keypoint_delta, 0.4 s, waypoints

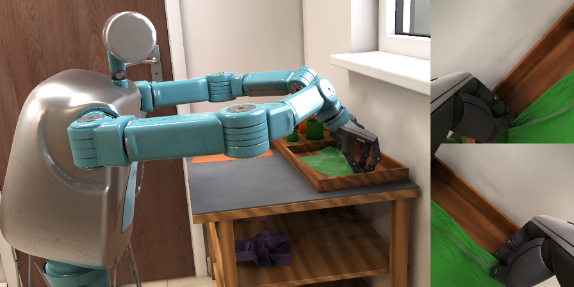R 323 413 1096, 0 100 0, 100 0 4, 0, tips 14 39 123, 22 51 126, 5 56 123. L 329 412 1281, 0 100 0, -100 0 -4, 0, tips 13 -48 121, 22 -50 126, 3 -57 123. Base. Camera 442, -2 28 96, 100 9 0

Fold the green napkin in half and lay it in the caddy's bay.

R501501499500500501500500501t505528486i496475487m499495498 L501502501499500501499500501t507477487i496522488m501506497
